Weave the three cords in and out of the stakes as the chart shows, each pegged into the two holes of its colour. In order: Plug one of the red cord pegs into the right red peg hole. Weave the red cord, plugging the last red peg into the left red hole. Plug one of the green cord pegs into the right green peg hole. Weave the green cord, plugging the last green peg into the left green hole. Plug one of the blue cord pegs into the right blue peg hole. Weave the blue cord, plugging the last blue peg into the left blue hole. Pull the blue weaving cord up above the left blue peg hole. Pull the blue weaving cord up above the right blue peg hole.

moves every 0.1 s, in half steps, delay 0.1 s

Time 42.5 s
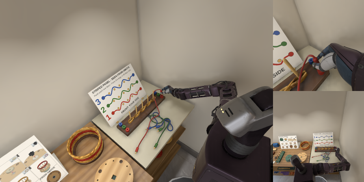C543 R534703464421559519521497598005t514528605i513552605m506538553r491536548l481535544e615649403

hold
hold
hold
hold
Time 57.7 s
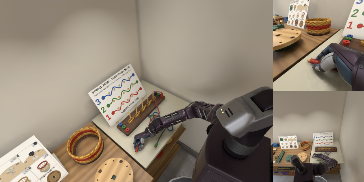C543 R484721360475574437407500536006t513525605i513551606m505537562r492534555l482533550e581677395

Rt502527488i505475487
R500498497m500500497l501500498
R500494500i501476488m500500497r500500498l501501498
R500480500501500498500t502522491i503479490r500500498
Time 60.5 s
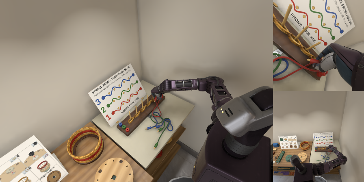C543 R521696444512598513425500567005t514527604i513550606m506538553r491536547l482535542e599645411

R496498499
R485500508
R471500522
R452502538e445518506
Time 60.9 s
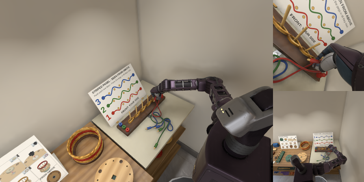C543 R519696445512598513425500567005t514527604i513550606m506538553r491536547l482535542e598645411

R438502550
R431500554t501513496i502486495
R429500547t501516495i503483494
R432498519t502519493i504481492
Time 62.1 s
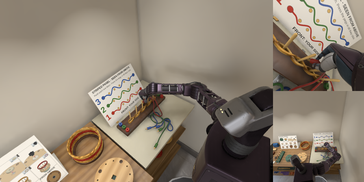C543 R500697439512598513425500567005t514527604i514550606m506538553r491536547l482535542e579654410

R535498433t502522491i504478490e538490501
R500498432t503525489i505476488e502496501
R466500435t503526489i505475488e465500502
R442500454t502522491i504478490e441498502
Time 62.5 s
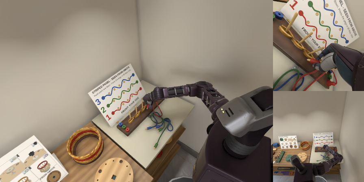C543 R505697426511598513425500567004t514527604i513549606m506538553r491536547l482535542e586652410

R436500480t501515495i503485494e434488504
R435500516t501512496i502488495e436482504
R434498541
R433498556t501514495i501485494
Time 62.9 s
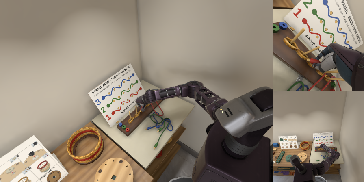C543 R492697425512598513425500567005t513527604i514550606m506538553r491536547l482535542e574651411

R432498550t502517494i503482493
R434498523t502520493i504480492
R435498490t502522491i504478490
R442498457t503524490i504475488
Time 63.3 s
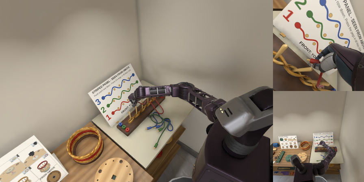C543 R479697432512598512425501567004t513527604i513550605m506538553r491536547l482535542e561650409

R455498439t501517494i503482493
R490498434t501512497i502488496e490500497
R527498434e523486514
R554498436t501513496i502486495e542476525
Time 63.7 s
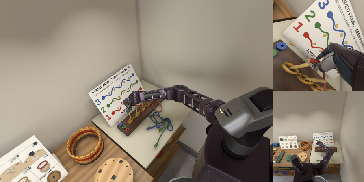C543 R473697421512598513425500567005t513527604i513550606m506538553r491536547l482535542e552652405

R564498436t502516494i503484494e545472524
R557500435t502519493i503481492e533470520
R537500434t502521492i504479491e507462514
R500500432t503523490i501476488e465454502
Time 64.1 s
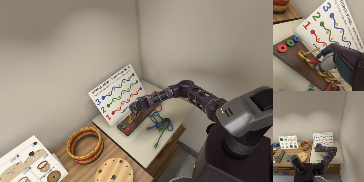C543 R484697409511598513425499566003t512528604i521549606m506538553r491536547l482535542e560647410

R470498433t507524489i497475486e435452490
R458498441t510521492i501477489e433464483
R465498458t510514495i501485494e449478483
R481498476t508512496i501489496e472490490
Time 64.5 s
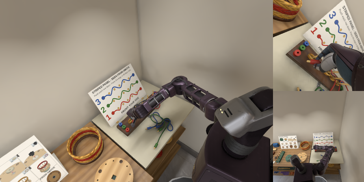C543 R479697397512598513425500567004t512527604i514549606m506538553r491536547l482535542e551638409

Rt504513496
Rt500513496
Rt498512496
hold
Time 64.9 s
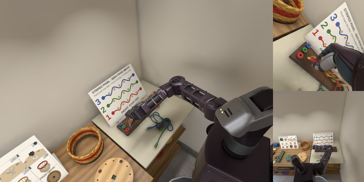C543 R477697395512598513425500567005t517527604i513550606m506538553r491536547l482535542e547637407

hold
hold
R501500496
hold
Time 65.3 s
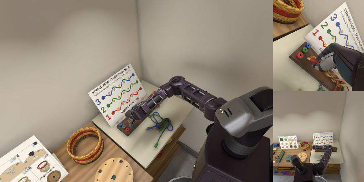C543 R477697395512598513425500567005t516527604i513550606m506538553r491536547l482535542e547637407

hold
hold
R495498496504492501500t498512497i502487496e493486499
R488496493510482501500e488476498
R479494488521466500500e483470496
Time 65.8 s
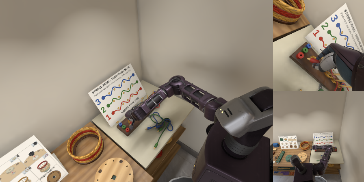C543 R476697395511598515423499564005t514527604i513550606m506538553r491536547l482535542e547636407

R473494483528454500500e480474493
R468494479534444500500
R464492475536440501500
R459494465534440500500t502513496
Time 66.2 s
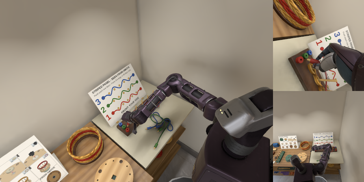C543 R470696392503593536407489535005t513527605i513550606m506538553r491536547l482535542e543632406

R453498456533444501500t502515495i503485494
R448500446533446501500t502518493i503482492e461498475
R448504441531448500500t502520492i504480491e456494471
R454502443530450502500t502518493i503482493
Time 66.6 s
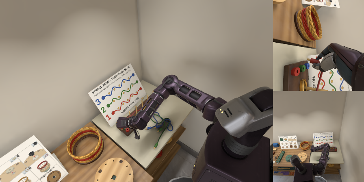C543 R460695384485582554401485494004t513527605i513549606m506538553r491536547l482535542e537631402

R463502454528450500500t502515495i503485495
R488502477528450500500t501514495i502487495
R514504502528450500500t501513496i503486495
R539502525528450500500t501516494i503483493
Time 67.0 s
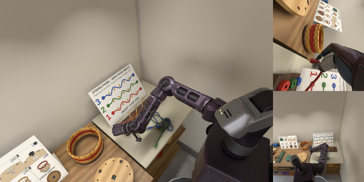C543 R454696377464571561410490458004t514527604i513550606m506538553r491536547l482535542e532630399

R552502538527452502500t501512496i502487495
R555506543524458502500t501513496i502486495
R549514538520464501500t501516495i502484494e573510535
R540524531514476499500t501513496i502488496e554518522
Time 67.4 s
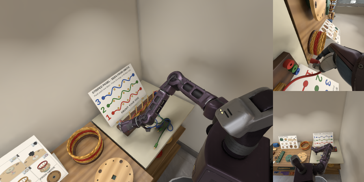C543 R463697385445559559427499432005t513527604i514550606m506538553r491536547l482535542e545629407

R528530523508488499500e537522512
R517528514e523524506
R508520509
R503510503500500500500
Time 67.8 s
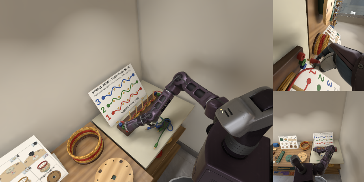C543 R468702390440556557433503426005t513527604i513550606m506538553r491536547l482535542e553633410

hold
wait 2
R499502494t501511497
R499506492i501489496
R499508492t501510497
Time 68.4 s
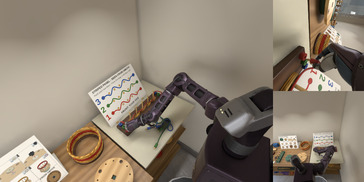C543 R468703390440556557433503426005t513527604i514550606m506538553r491536547l482535542e554635410

R499510494i501490497
R500512497
R501512498t501510497i501491497
R503508500l500500501
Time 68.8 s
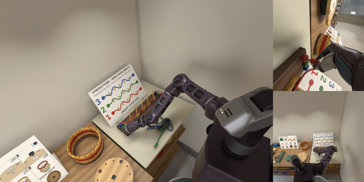C543 R468705389440556557433503426005t513527604i513550606m506538553r491536547l482535542e553637410

R502506501
R502504501t501509498
Rt502510497i502489496
Rt502511497i502487496
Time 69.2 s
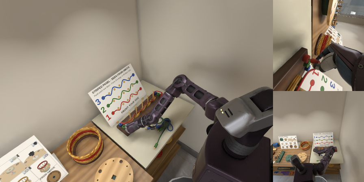C543 R468706389440556557433503426005t513527604i513550606m506538553r491536547l481535543e554638410

Rt502513496i502486495
Rt502515495i503485494
Rt503522491i504478490
R501506498t503526489i505475488
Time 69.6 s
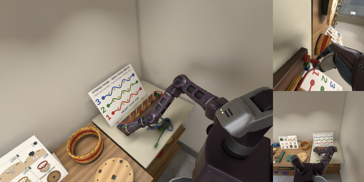C543 R468706389440556557433503426005t513527604i513550606m506538553r491536547l481535543e554638410

Ri504474488
hold
R500504500i505474487
R500508500
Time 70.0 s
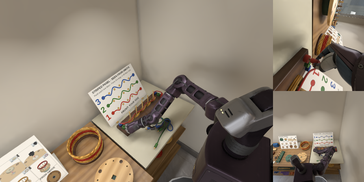C543 R468707389440556557433503426004t513528604i514550606m506538553r491536547l481535543e554638410

R502510501
R503510500
R503510500
hold
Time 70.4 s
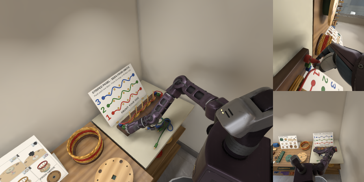C543 R469708389440556557433503426004t513528604i513550606m506538553r491536547l481535543e554639410

hold
hold
R502504501t502513496i502486495
R502500501t501500500i500499500
R500494500497502497500t500498500i500502500
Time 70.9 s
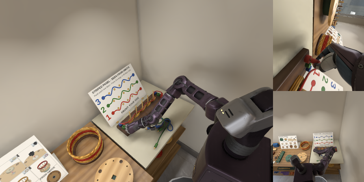C543 R469708389440556557433503426004t512528604i513550606m506538553r491536547l481535543e554639410

R498488499495504496500t500496500i500504500
R497478497490512497500t500495500i500505499m500500502r500500501l500500501
R497472497481520495500m500497504r500497503l501497503
R496476499466534490500t500499500i500502499m500500504r500498505l500499503
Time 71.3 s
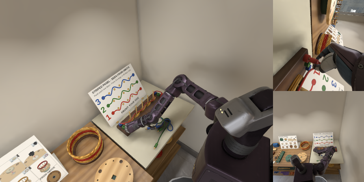C543 R469706390443559557430501428010t512524604i513554606m506538553r491536547l481535543e554637410

R493482499453546487500m500500505r500499503l501498504e480470496
R492486501445554485500i500499500m500500505r500500502l500499503
R493490502443558484500m500500502r500500502l501499503
R495494503442558482500m500500502
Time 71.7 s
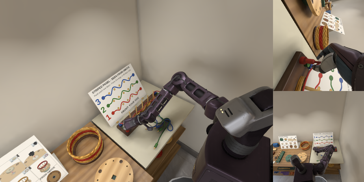C543 R468703390464579550413490452011t513523604i513556605m506537559r492534551l482533547e551632410

R496496505442558482500m500500502r500500502
R495498506443558484500r500500502l500500501
R496500505446556484500e482484493
R497500503456546487500r500500502
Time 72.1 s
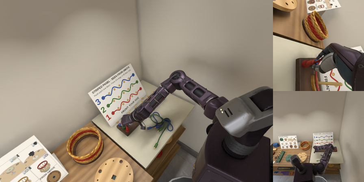C543 R468703390490597523401491494011t513523604i513556605m506536561r492534554l482533549e548629409

R499500502466534490500
R500500500481518495500
hold
hold
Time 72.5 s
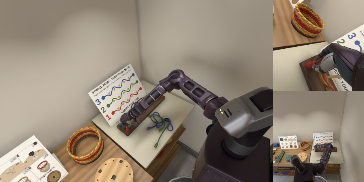C543 R468703390500600500402500520011t513523604i513556605m506536562r492534556l482533550e546627408

hold
R501500496t500505500i500495500
R502500494
R502500494i500495500
Rt500504500i501495500
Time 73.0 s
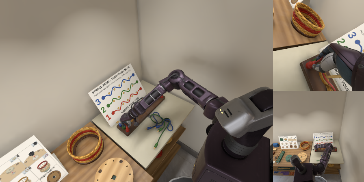C543 R468703390500600500402500520006t513526604i513553605m506536562r492534556l482533550e546627408

R501502498t500504500i501495500
R500506500t500504500i501495500
R498510499t500504500i500499500
R500514497t501508497i501491497r500500499
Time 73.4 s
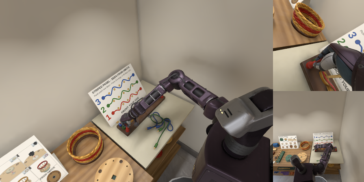C543 R468704390500600500402500520000t513529605i514548606m506536562r492534556l482533550e546627408

R501520498t501509497i501490497m500500499r500500498l500500499
R503524500m500500498l500501498
R503526500r500500498
R503524500
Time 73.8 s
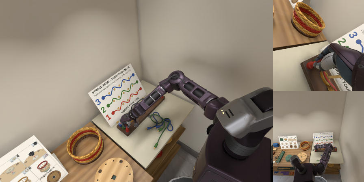C543 R468705390499600500402499520000t512530604i513547606m506536561r492534554l482533549e546629407

R503526500
hold
hold
R503518500m500500499r500501499
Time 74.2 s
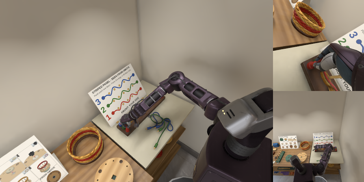C543 R467705390499600500402499520000t512529604i513547606m506536560r492534553l482534548e545630407

R504510501t501503499i501498499r500501500l501500500
R503496503t501491500i500511500m500500501r500500502l501500501
R502480501t500483500i499519499m499500503l500500501
R500460500t500481500i499520499l500500501
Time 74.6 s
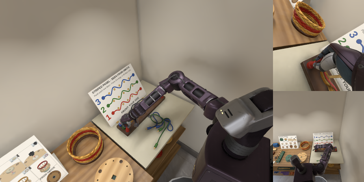C543 R468705390500600500402500520005t513526604i514552606m506536560r492534554l482534548e546629408

R504446498504498501500t500488500i499513499r500500501l500500501e508462506
R520450501519486505500i500505500r500500501e527464512
R539466506534472510500e544480519
R563488511555456515500l500499501e565504525
